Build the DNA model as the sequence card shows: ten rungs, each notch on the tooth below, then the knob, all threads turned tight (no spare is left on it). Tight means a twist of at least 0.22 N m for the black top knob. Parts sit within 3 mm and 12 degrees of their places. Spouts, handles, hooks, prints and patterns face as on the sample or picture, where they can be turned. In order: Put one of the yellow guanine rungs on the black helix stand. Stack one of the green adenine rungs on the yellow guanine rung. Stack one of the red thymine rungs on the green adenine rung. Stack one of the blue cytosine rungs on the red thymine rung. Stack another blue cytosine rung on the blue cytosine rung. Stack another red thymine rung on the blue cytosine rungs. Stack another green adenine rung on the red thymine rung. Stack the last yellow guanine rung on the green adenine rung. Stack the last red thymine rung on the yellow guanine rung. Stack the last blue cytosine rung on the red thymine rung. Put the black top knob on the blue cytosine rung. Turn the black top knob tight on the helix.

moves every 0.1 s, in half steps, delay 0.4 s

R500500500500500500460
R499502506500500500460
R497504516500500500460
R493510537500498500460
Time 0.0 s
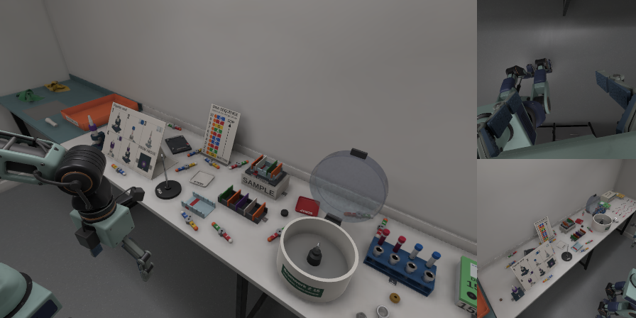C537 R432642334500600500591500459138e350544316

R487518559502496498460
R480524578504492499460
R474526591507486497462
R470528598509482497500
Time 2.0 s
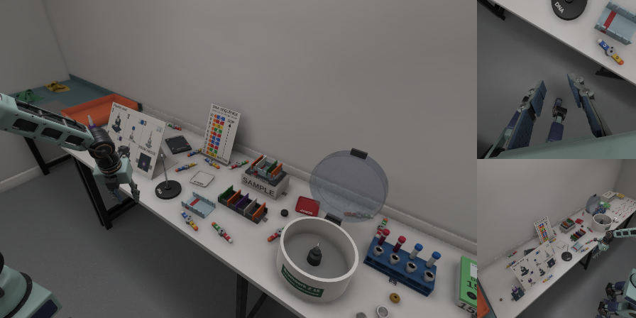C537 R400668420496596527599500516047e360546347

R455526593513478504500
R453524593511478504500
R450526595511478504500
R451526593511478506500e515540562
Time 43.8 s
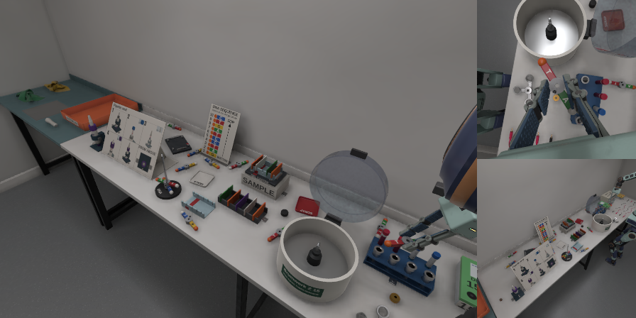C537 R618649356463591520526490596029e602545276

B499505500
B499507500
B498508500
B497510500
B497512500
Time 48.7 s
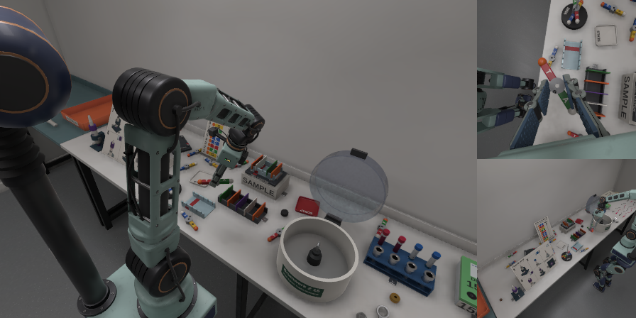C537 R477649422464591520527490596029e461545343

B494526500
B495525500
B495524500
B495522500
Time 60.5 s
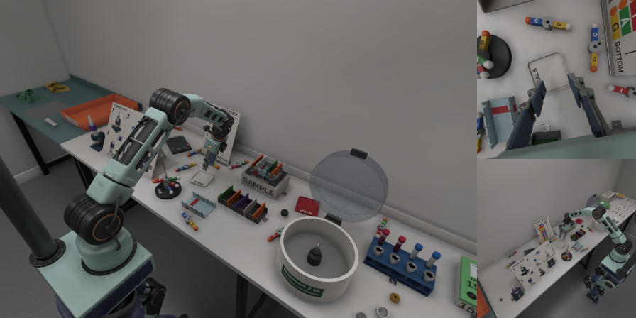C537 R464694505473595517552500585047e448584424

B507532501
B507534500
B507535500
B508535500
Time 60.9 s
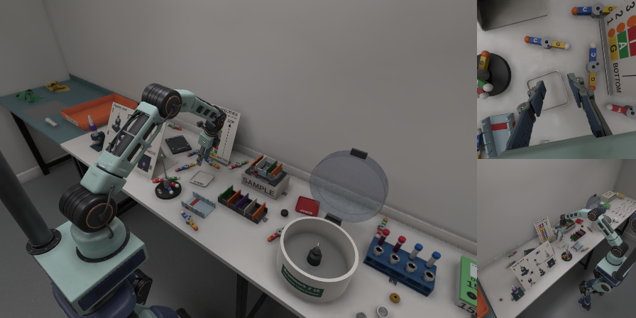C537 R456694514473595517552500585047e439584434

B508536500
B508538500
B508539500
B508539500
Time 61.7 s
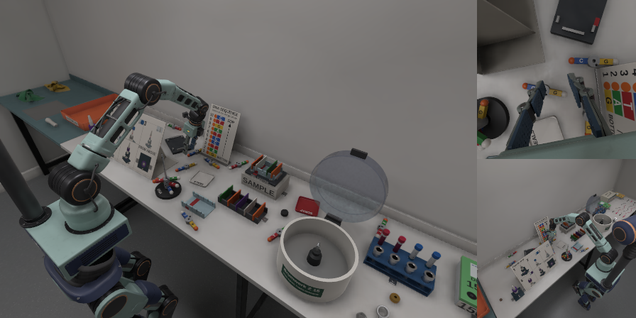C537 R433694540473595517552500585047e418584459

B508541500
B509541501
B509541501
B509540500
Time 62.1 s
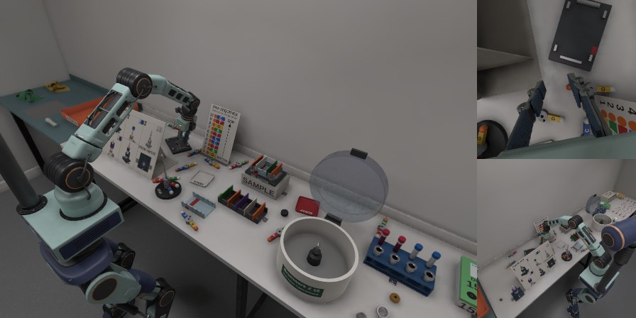C537 R423694552473595517552500585047e406584473

B508540500
B508540500
B509540500
B509539500
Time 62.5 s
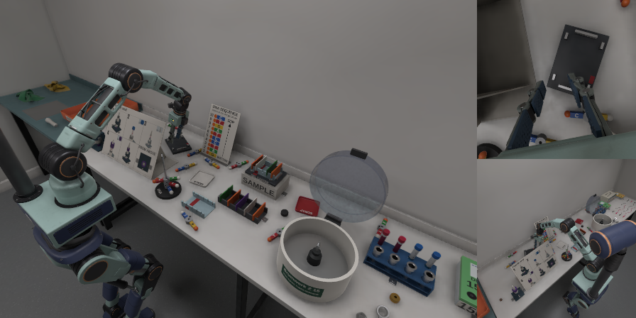C537 R411694566473595517552500585047e394584487

B508538500
B508537500
B508537500
B508536500
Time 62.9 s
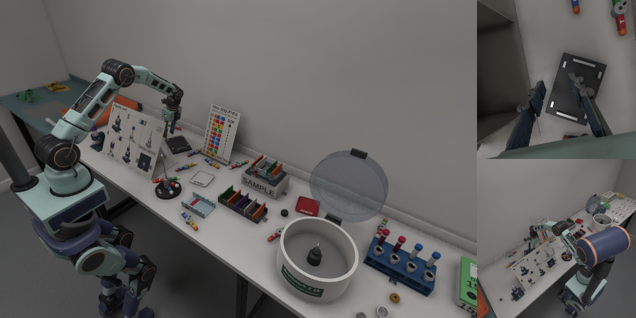C537 R398694581473595517552500585047e383584500

B507534500
B507533500
B507532500
B506531500
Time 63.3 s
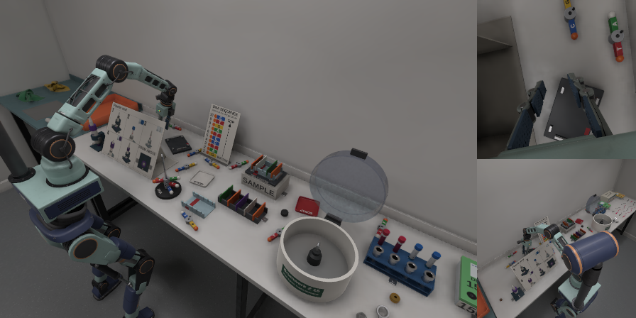C537 R387694594473595517552500585047e372584513

B506529500
B506528500
B506527501
B505526501
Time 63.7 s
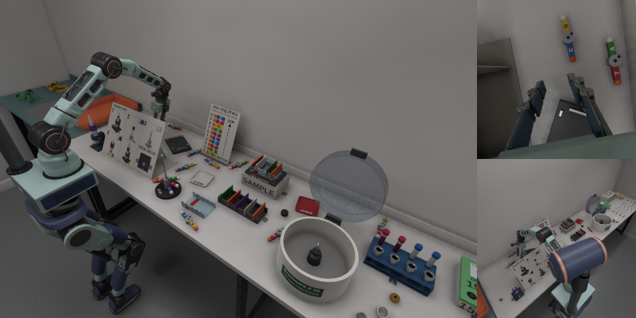C537 R379694603473595517552500585047e363584523

B505524500
B505521500
B504519500
B504518500
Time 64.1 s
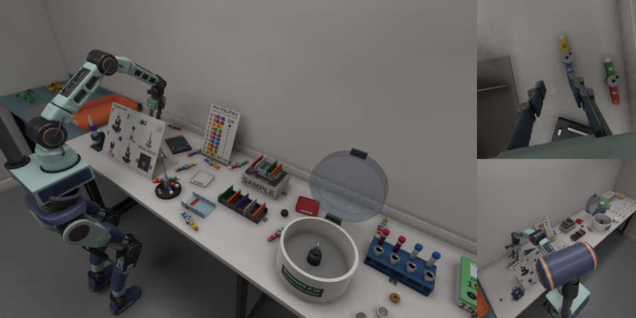C537 R371694612473595517552500585047e355584533

B503517500
B503515500
B503512500
B503510500
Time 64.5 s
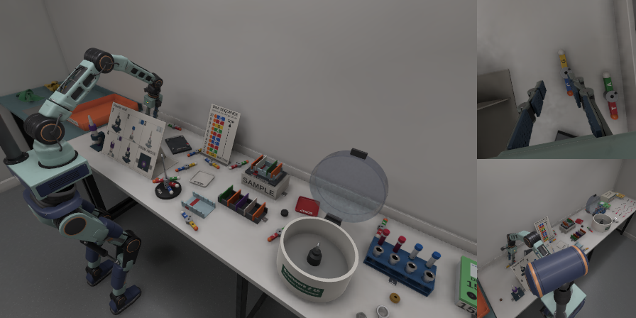C537 R365694620473595517552500585047e349584539

B502508500
B501506500
B501504500
B500503500
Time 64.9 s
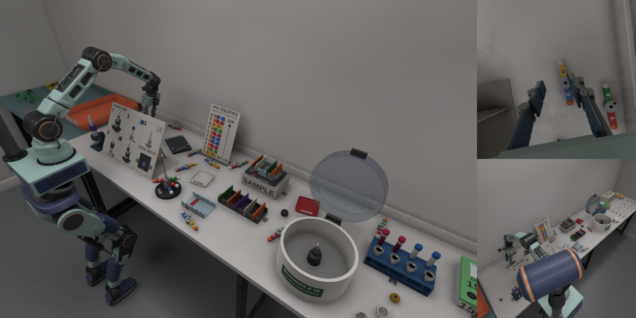C537 R362694623473595517552500585047e345584544

hold
hold
hold
hold
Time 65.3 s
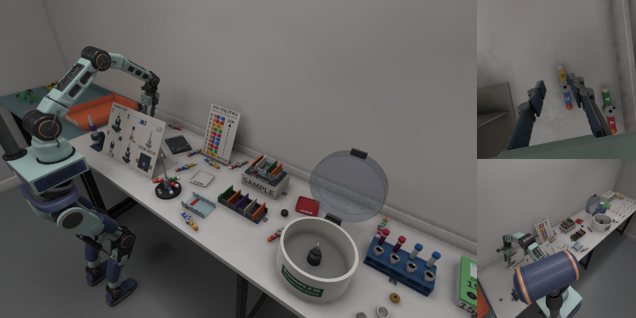C537 R360694625473595517552500585047e344584545

hold
R504508501
R508518501
R516532501500502500500
R522542502500504500500
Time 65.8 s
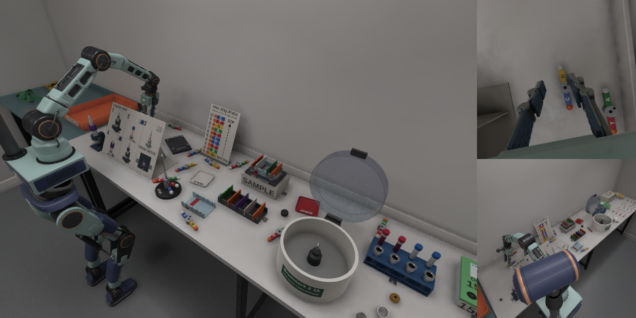C537 R360694625473595517552500585047e344584545

R520550502
R516552503500502500500
R508548501
R502542500
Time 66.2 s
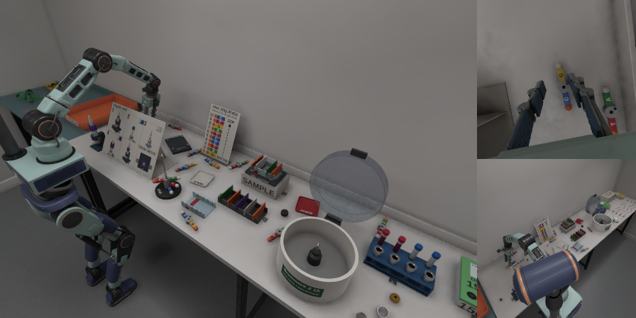C537 R363700625473595517553500585047e346588547

R500530500
R500520500
hold
R500502500
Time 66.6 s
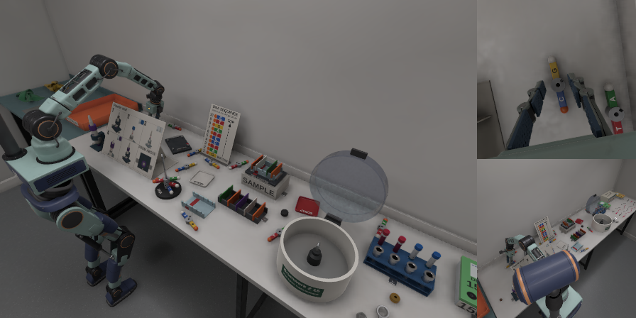C537 R365709626472595517554500584047e349595549

R500500500500500500471
hold
hold
hold
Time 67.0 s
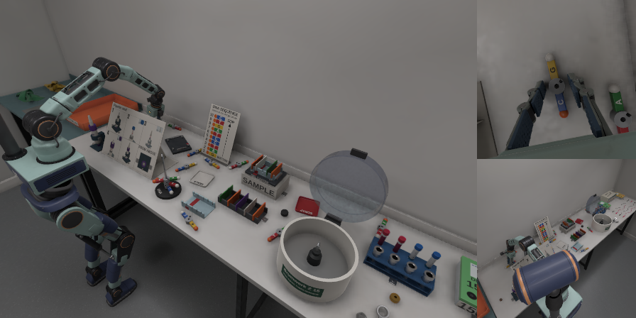C537 R365713626473595517554500584047e350597550

hold
hold
hold
hold
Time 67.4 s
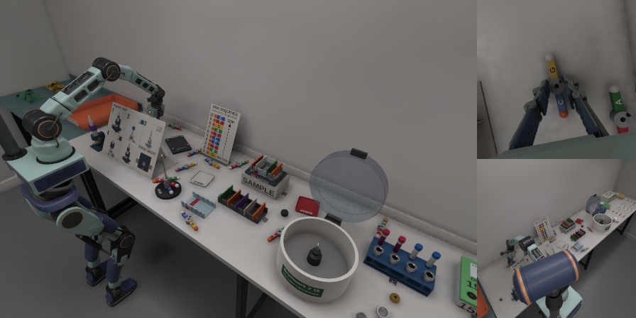C537 R365713626473595517554500584028e350597550

R500490500
R500476498
R501452496
R503432492
R507414483500500500500
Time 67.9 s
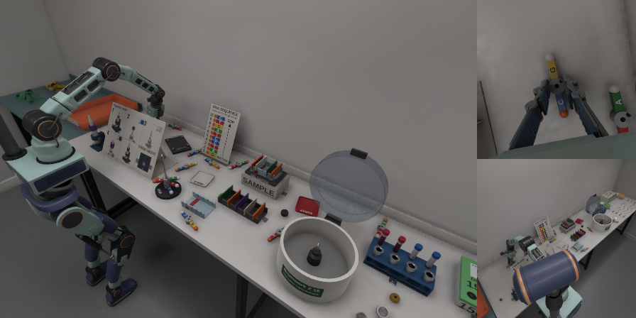C537 R365712626473595517554500584028e350596550

R513404474
R518400467
R522404459e485446461
R525408452498502502500
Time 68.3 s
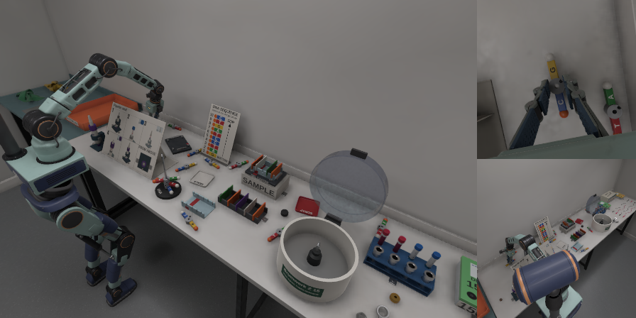C537 R366701624473595518554500584028e348587545

R528414446498508502500
R533418441500516500500
R534422437500526500500
R537426431498532502500
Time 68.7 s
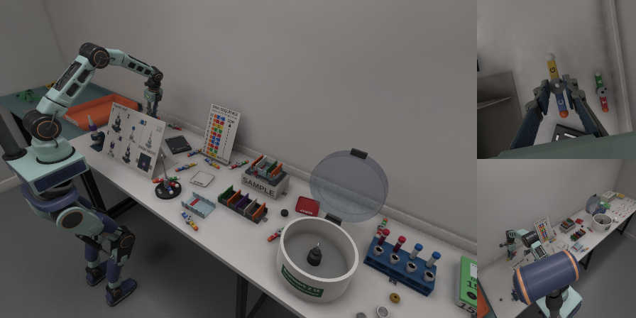C537 R370677615473595518555499584028e345575536

R539432430498534502500
R542438426500534500500
R540442422500534500500
R541446420498536502500
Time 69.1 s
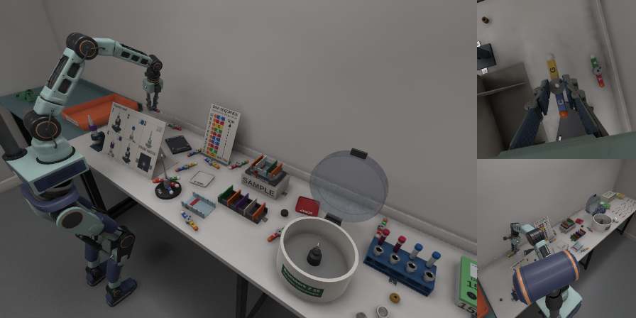C537 R378660601477595523569499573028e340563523

R543450416498536502500
R546456415498534500500
R546458413500534500500
R545464410500534500500
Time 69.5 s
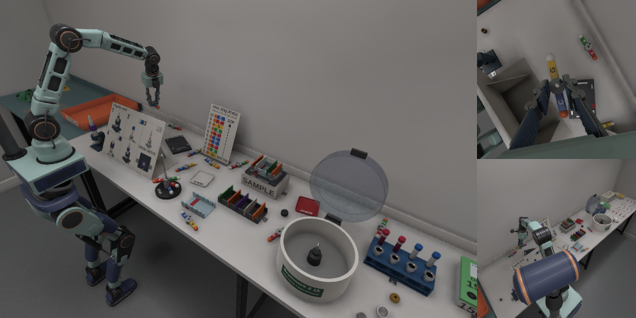C537 R387647584484594528586499552028e334555511

R545470410498534500500
R545474410498534500500
R545478407498536502500
R542482404500536502500
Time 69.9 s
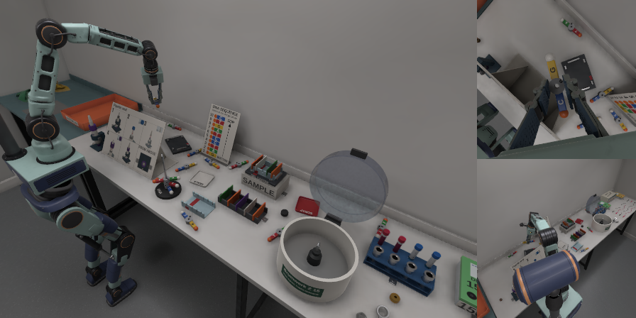C537 R396639568490594532595499530028e329550501

R542486402500536500500
R540492402498534498500
R538498401498534500500
R534502400500534500500
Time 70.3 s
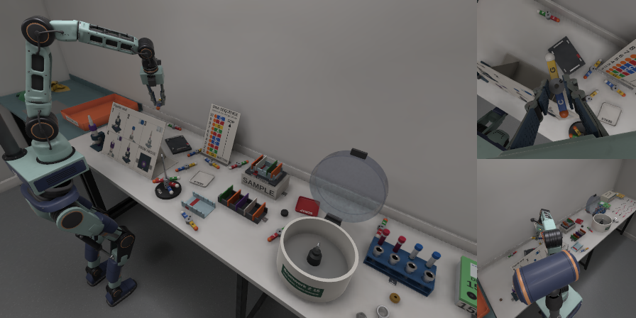C537 R405633548498594533600500504028e325548495

R533506398500536500500
R527512397498536500500
R524520399498536500500
R518526398498536500500
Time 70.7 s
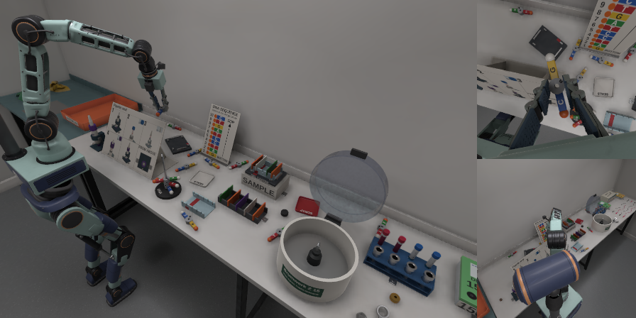C537 R415632523508594532597500475028e324547491

R512532399498534500500
R503540403500530500500
R496546408500524502500
R491550423498516500500
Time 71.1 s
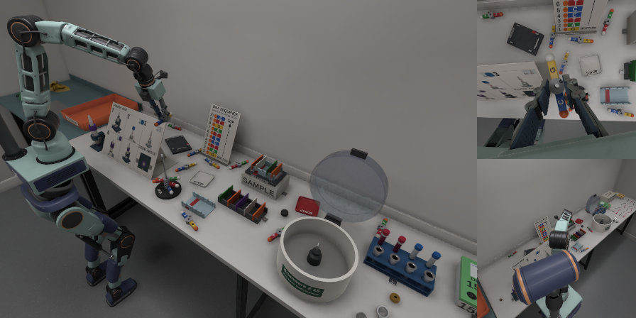C537 R420635504516594529588500453028e324547487

R490550445
R492542468498502500500
R496528487
R498514498
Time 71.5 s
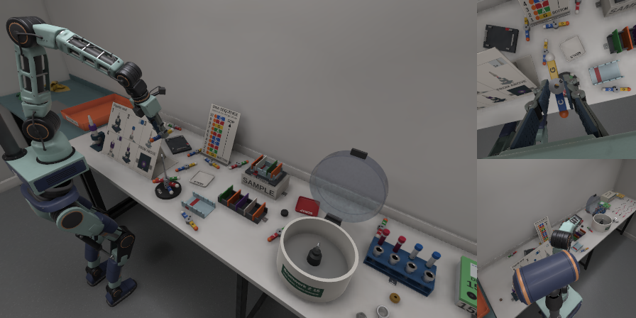C537 R420645481521594526576500435028e326547485

hold
hold
R500500500
hold
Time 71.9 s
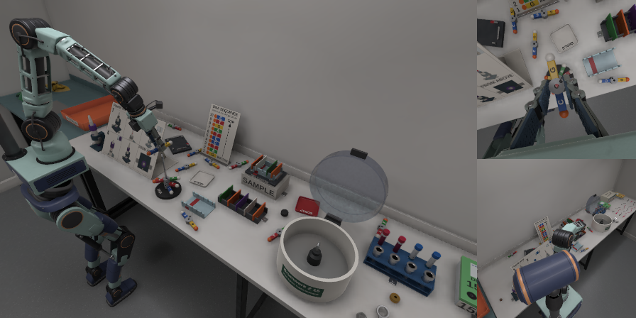C537 R419652477522595525576500435028e328548484

B504498500
B507495500
B507495500
hold
hold
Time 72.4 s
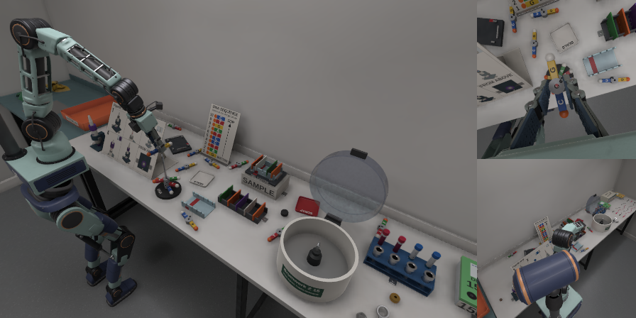C537 R419652477522594525576500435028e329548485

hold
hold
hold
R495506505
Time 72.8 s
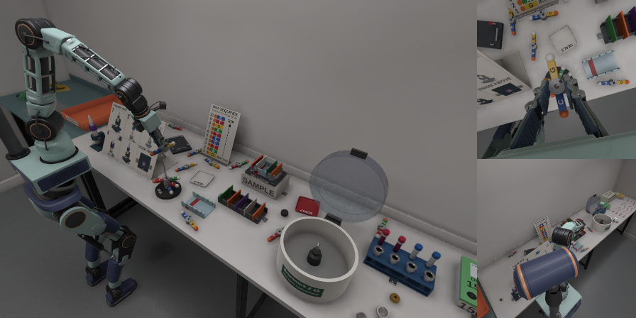C537 R421652478521595524576500435028e331548485

R490512508500498500500
R490518508
R491520506
R495520503
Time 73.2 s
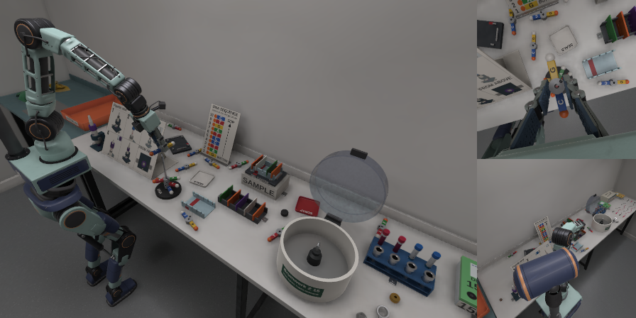C537 R421652478522595524576500435028e331548485

R500518502
R500514500
R500512500
hold
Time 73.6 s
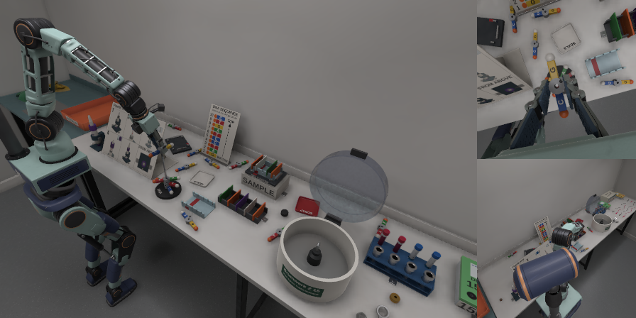C537 R419656479521595525576500435028e331548485

R500502500
hold
hold
R500510500
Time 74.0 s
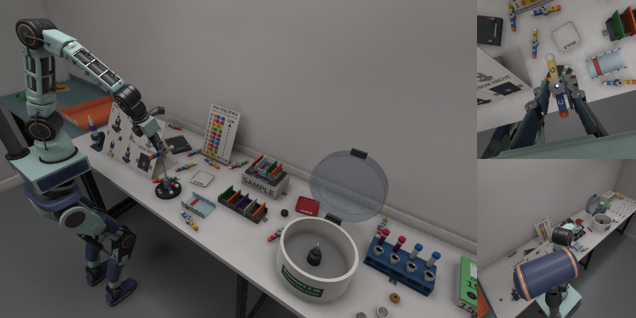C537 R419660479521595525576500435028e333548485

R500522500
R500542500
R500562500
R500578500
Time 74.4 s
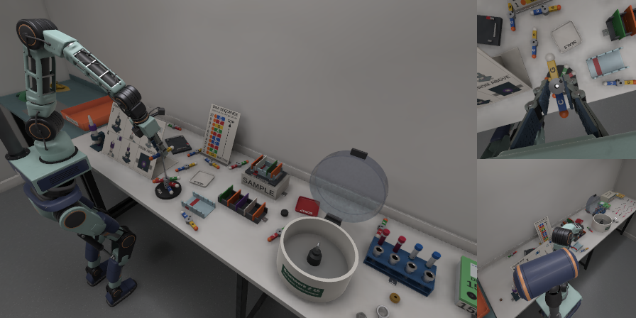C537 R419660479521595525576500435028e333549485

R500580500
R500580500
R500576500
R500562500
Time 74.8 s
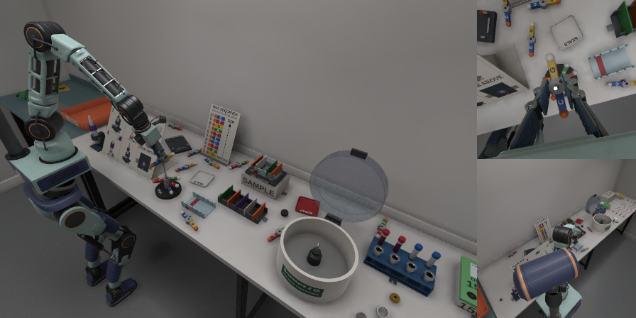C537 R419675479521595525576500435028e340551485

R500544500498500500500
R500528500
R500516500
R500508500
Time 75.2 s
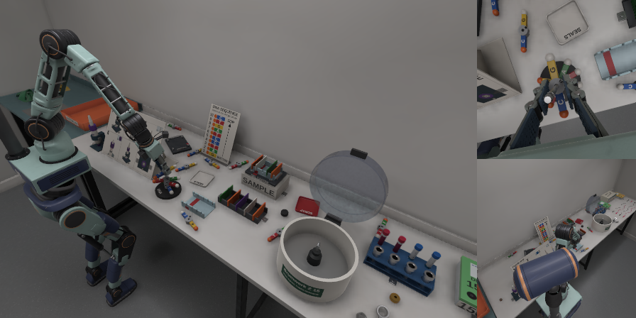C537 R419689479521595525576500435028e350557483

hold
hold
R500502500500500500519
hold
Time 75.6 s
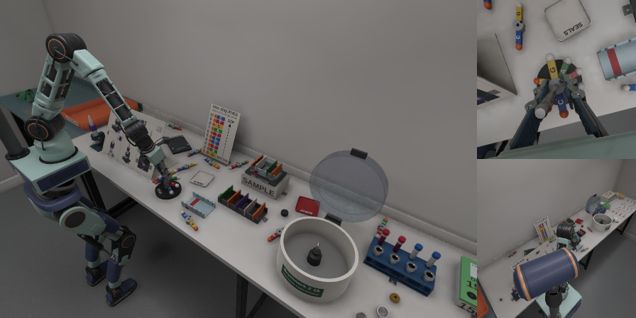C537 R419693479521595524576499435028e353559483

hold
hold
hold
hold
R500488500
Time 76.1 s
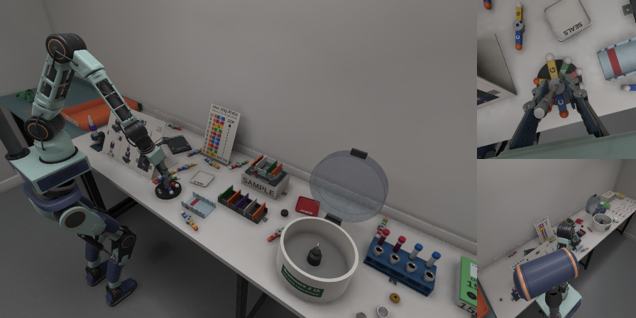C537 R419693479521595524576499435044e353559483

R500474500500500500484
R500452500
R500430500
R500412502
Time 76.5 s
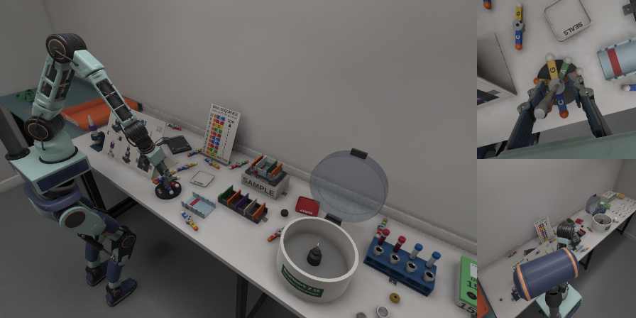C537 R419692479521595524576499435047e353558483

R502400502
R504394503
R505394505
R506396511
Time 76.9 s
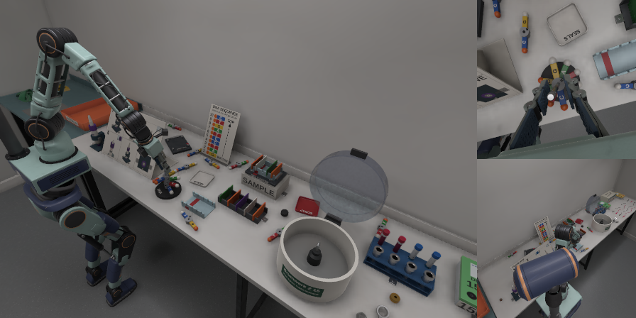C537 R419675480522595524576499435031e343553485

R509406518500500502500
R514428533497500504500
R518454546497502504500
R524488567495502505500
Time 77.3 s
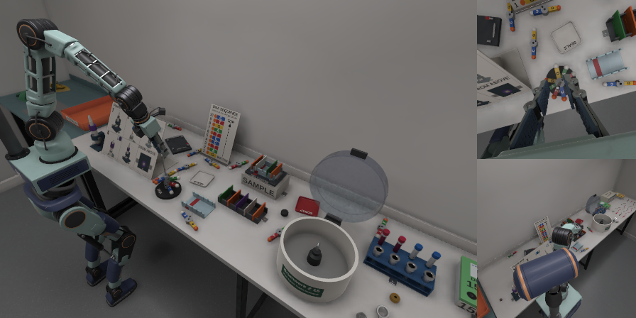C537 R420654481522595524576499435031e330548486

R530514583493502507500
R532532593493504507500
R530538595493504505500
R525540596493504505500
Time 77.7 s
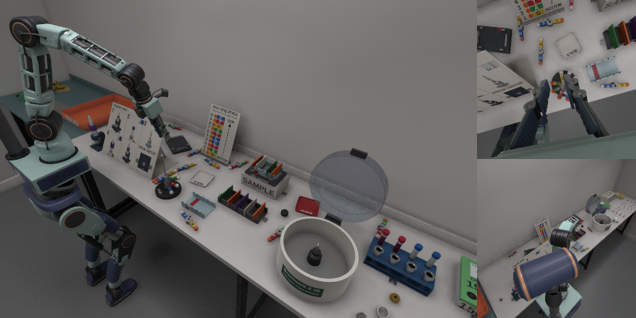C537 R423644491519596521575499434031e328547488

R525538598495504507500
R525536598493504507500
R523536598493504507500
R521538599493504507500
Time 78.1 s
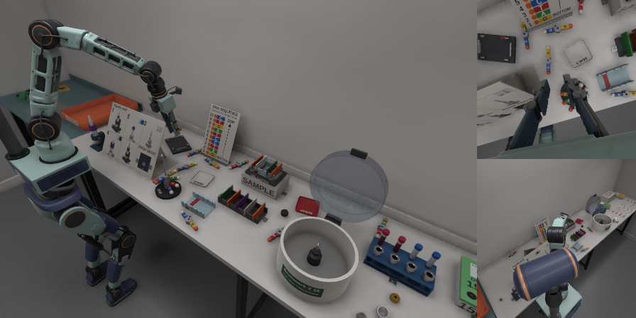C537 R430652514514598514573499432031e338551497

R520542595495504505500e539546566
R518550593495504505500e539552566
R513560584493504507500
R510578569493504507500
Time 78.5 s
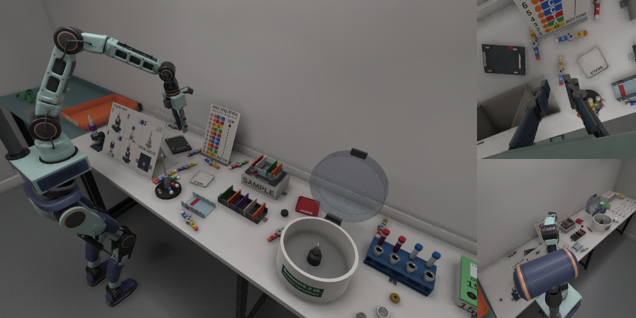C537 R435659533509599508571500430031e348560509

R507590552495504505500
R504598535495502503500
R500600522497502504500
R498594512
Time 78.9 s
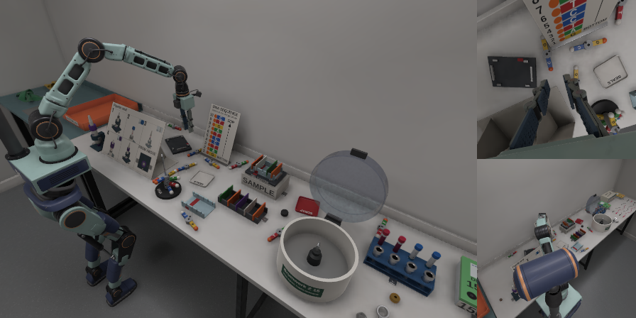C537 R438676553503600502569500427031e357573523

R501578504
R500554500
R500532500
R500514500
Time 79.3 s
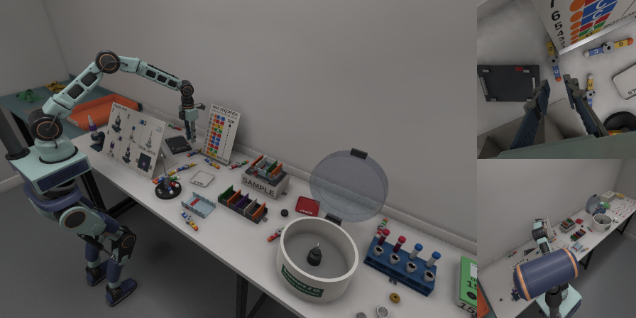C537 R438696557500600500568500426031e365585529

hold
hold
hold
R500512500
